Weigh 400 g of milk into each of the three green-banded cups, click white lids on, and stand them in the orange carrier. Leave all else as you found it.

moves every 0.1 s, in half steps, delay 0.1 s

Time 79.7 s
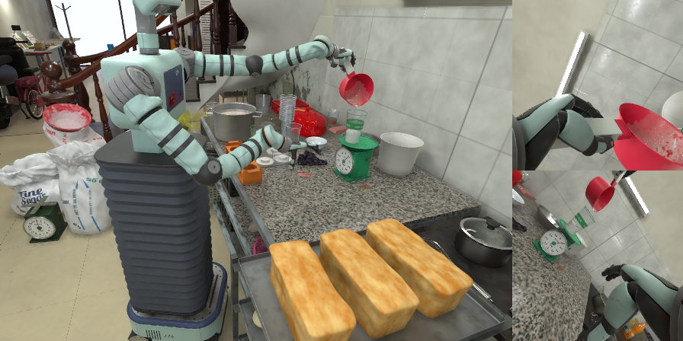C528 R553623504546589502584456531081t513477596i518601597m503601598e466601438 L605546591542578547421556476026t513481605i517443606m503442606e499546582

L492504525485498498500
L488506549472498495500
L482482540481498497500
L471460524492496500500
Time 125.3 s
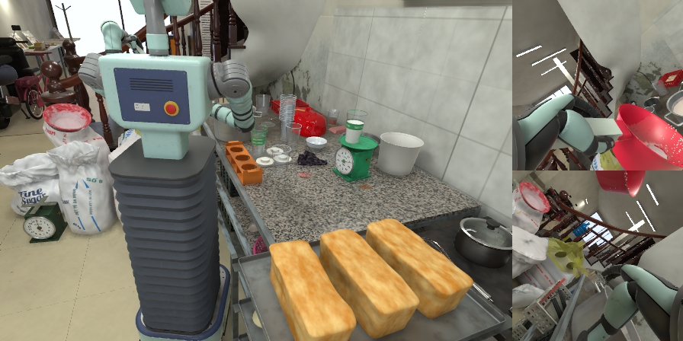C528 R425623639497589546468456584081t513477596i518601597m503601598e490601553 L356542638522586546500547412027t513482605i518443605m503442605e348584573

hold
hold
hold
hold
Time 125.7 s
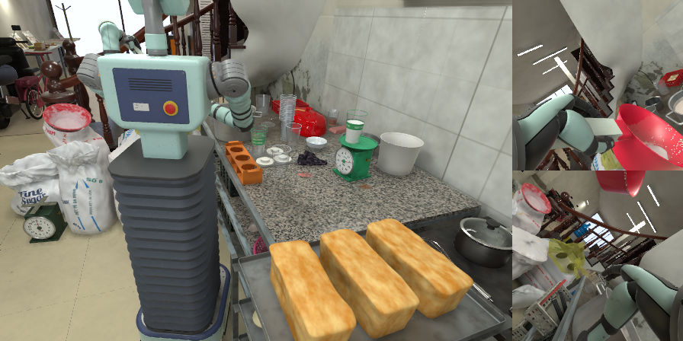C528 R423623639498589546468456584081t513477596i518601597m503601598e490601553 L354543638522586546501547412027t513482605i518443605m503442605e348584573

hold
hold
hold
hold
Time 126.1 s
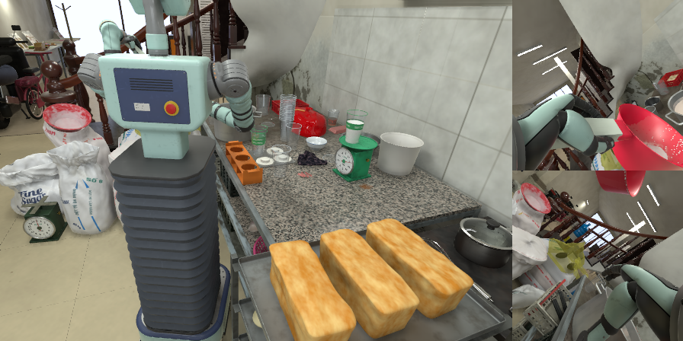C528 R424623639497589546468456584081t513477596i518601597m503601598e490601553 L355543638522586546501547412027t513482605i518443605m503442605e348584573

hold
hold
hold
R518482497500504500500t500499499i500502499m500502499
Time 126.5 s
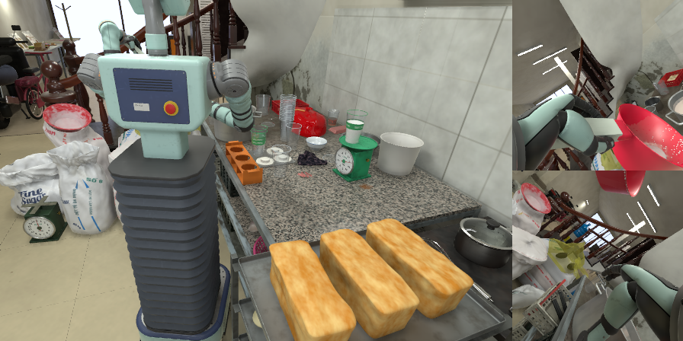C528 R423623639498589546468456584081t513477596i518601597m503601598e490601553 L355543638522586546501547412027t513482605i518443605m503442605e348584573

R539470500499508502500
R575470503497514505500i500501499
R606476503495520505500
R621480503493522504500e559498482
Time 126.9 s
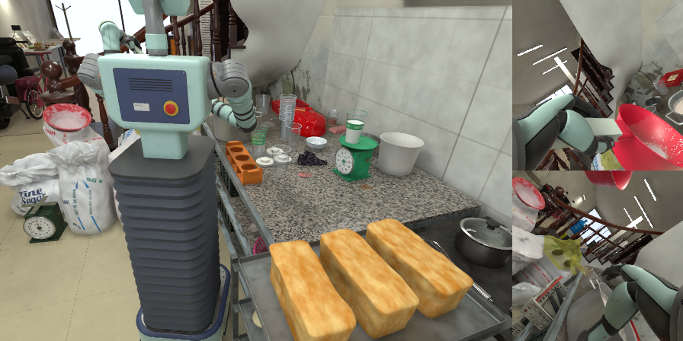C528 R433619640499590545474457586081t513477596i518602596m503603597e495601551 L355543638522586546501547412027t513482605i518443605m503442605e348584573

R628480505493524504500e560492484
R628480505493526506500e556492483
R625480504493526506500e551490482
R625480504493524504500e550486485
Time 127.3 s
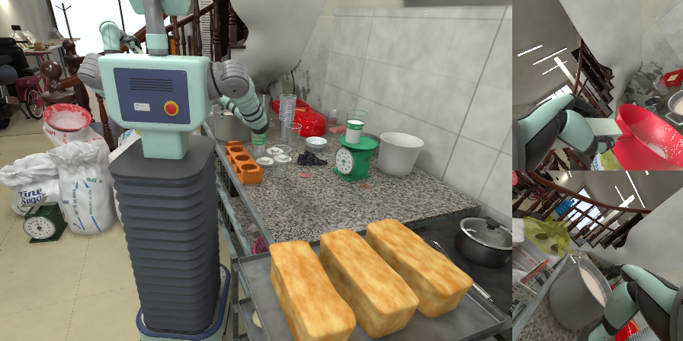C528 R460615641502592539492461592081t512477595i518602596m503603597e508600547 L355543638522586546501547412027t513482605i518443605m503442605e348584573

R623480504493524504500e546482486
R623480502493526504500e544482486
R624478500495526505500
R623480496495524505500
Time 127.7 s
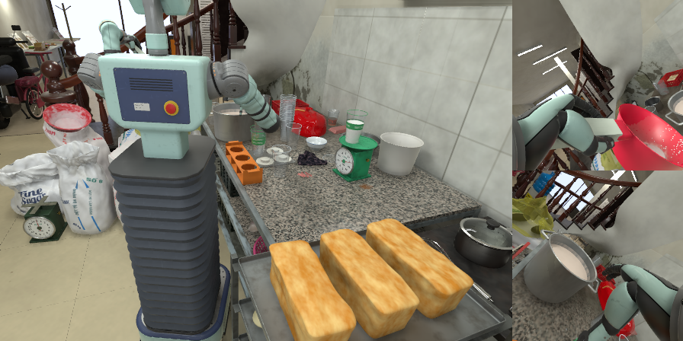C528 R488611642505594533511466593081t512476595i518602596m503603597e519597543 L355542638522586546501547412027t513482605i518443605m503442605e348584573

R620478491493524504500
R618478485493526504500
R617478479493526504500
R615480473493524504500e539474481
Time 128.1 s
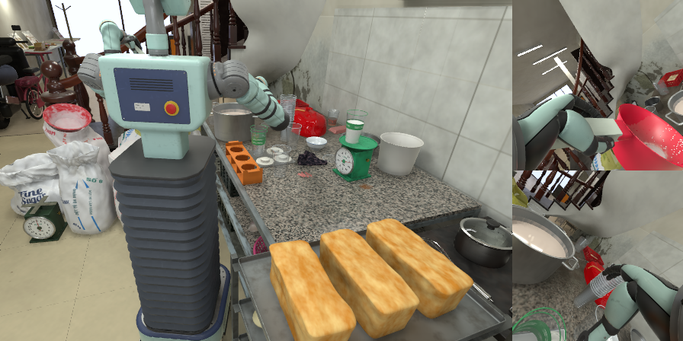C528 R515607641507596528530472591081t512476595i518602596m503603597e528593539 L355542638522586546501547412027t513482605i518443605m503442605e348584573

R614480470495524503500e540472479
R612478464495524503500
R610478460493524506500
R610480454493526506500
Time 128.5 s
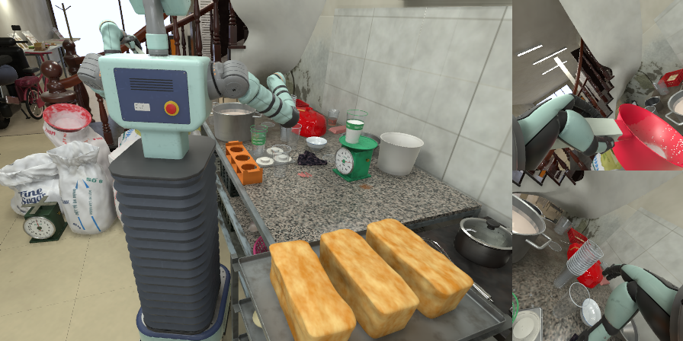C528 R541603635508597522547477585081t512476595i518602596m503603597e537587534 L355543638522586546501547412027t513482605i518443605m503442605e348584573

R608478448493526504500
R605478443493524504500
R604478439493524504500
R605480435493524504500
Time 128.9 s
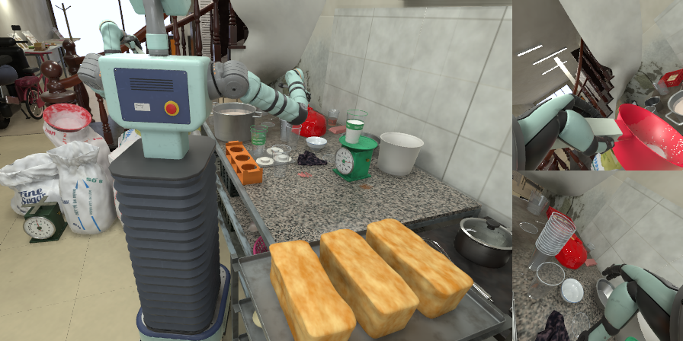C528 R565599624506599515563484576081t512476595i518602596m503603597e543582528 L355542638522586546501547412027t513482605i518443605m503442605e348584573

R604478433493524504500
R602478431493526504500
R602478431493526504500
R602478431493524504500
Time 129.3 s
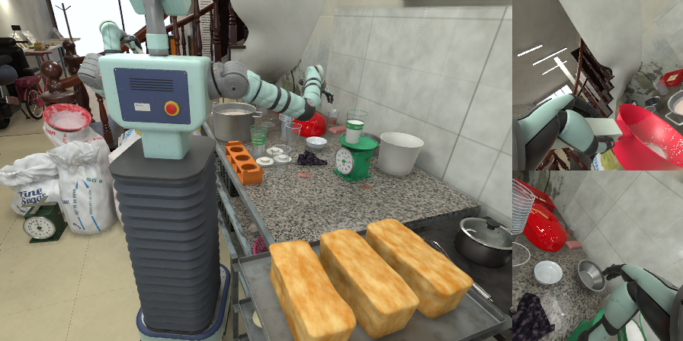C528 R589596609504600509577491563081t512476595i518602596m503603597e549576522 L355542638522586546501547412027t513482605i518443605m503442605e348584573

R602478431493524504500
R600478434493524504500
R593480438495522503500
R573484449494518502500
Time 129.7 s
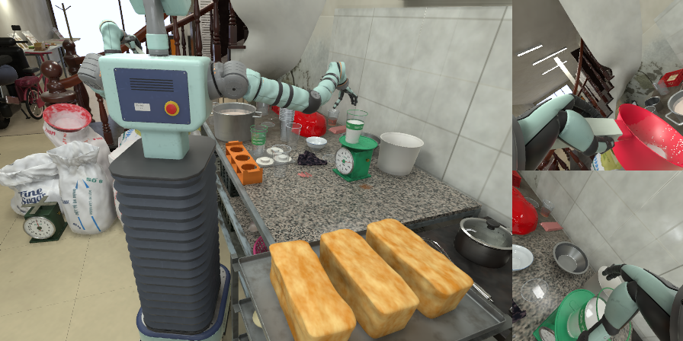C528 R612592595501600503588498548081t512477595i518602596m503603597e552567521 L355542638522586546501547412027t513482605i518443605m503442605e348584573

R550486464496514499500
R526490481498508499500
hold
hold
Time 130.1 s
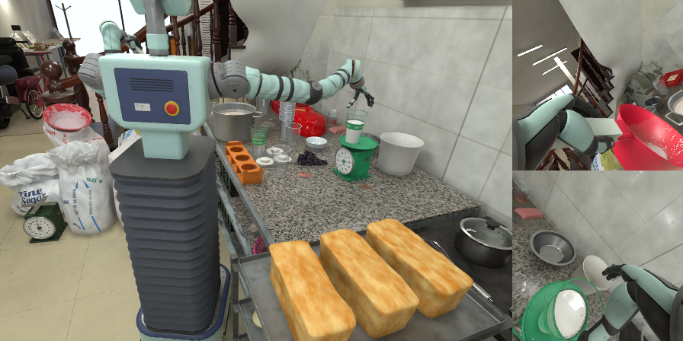C528 R625590586499600500592501539081t512477595i518602596m503603597e553560525 L355542638522586546501547412027t513482605i518443605m503442605e348584573

R495496497 Lt500481495
hold
hold
hold
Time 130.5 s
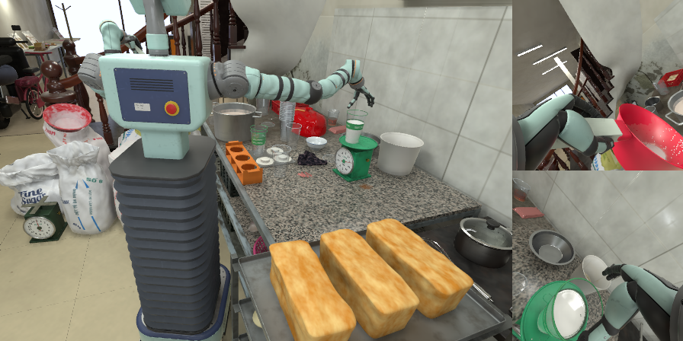C528 R625590586499600500592501539081t512477595i518602596m503603597e553560525 L355542638522586546501547412026t512482605i518443605m503442605e348584573

hold
R496494499
R492492500 Lt503482496m501506498
hold
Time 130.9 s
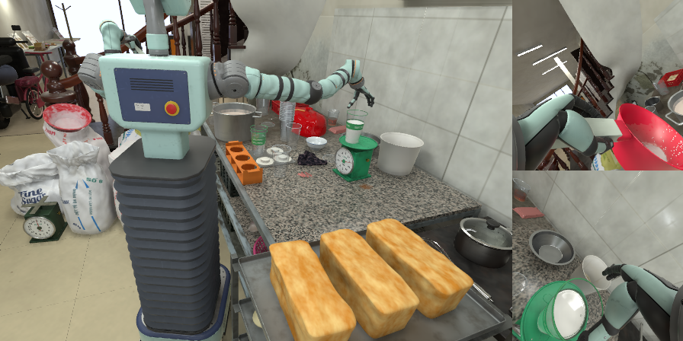C528 R625590587499600500592501539081t512477595i518602596m503603597e553560525 L355542638522586546501547412026t512482605i518443605m503442605e348584573

hold
hold
hold
hold
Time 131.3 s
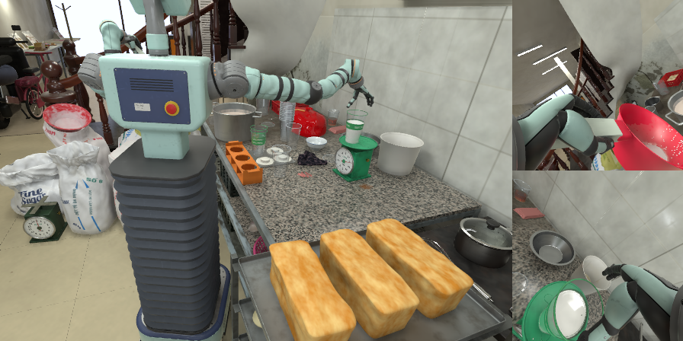C528 R624589587499600500592501539081t512477595i518602596m503603597e553560525 L355542638522586546501547412027t512482605i518443605m504442605e348584573

R493516496
R490534494
R493538496
R495536497499500498500 Lt503481495
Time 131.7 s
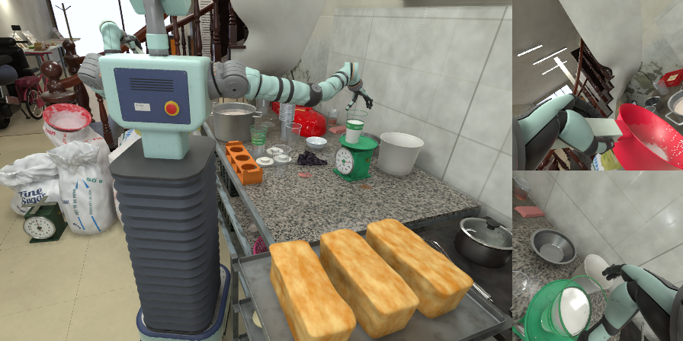C528 R623593587499600500592500539081t512477595i518602596m503603597e553563523 L355542638522586546501547412027t512482605i518443605m504442605e348584573

R497520497
hold
hold
hold
